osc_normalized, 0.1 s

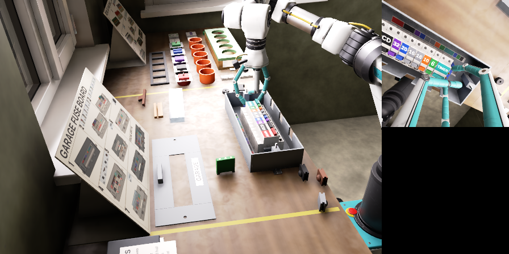R 473 -178 67, 0 -1 -100, 0 -100 1, 47, tips 0 39 171, 22 13 197, -21 12 197. Base. Camera 758 809 666, -6 -83 -56, -99 11 -6

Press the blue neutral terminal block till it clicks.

[0.003, 0.000, 0.036, 0.000, 0.000, 0.000, 0.47, 0.000, 0.000, 0.000, 0.000, 0.000, 0.000, 0.000, 0.000, 0.000, 0.000, 0.000, 0.000]
